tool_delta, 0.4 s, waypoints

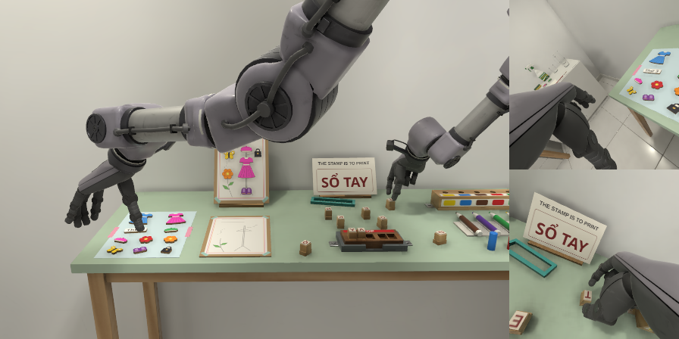R 393 427 1114, -21 98 -3, 15 6 99, 19, tips 15 23 124, 23 70 126, 5 44 74, -11 40 66, -27 38 59. L -277 327 728, 0 100 0, 93 0 -37, 96, tips 15 12 123, 26 -105 124, 5 -106 125, -16 -106 122, -40 -102 103. Base. Camera 477, -1 30 95, 100 2 0

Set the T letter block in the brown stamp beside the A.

R497506516499500501499t501500500i500498500m500500500r500500500l500499499 L500500500 B500500500
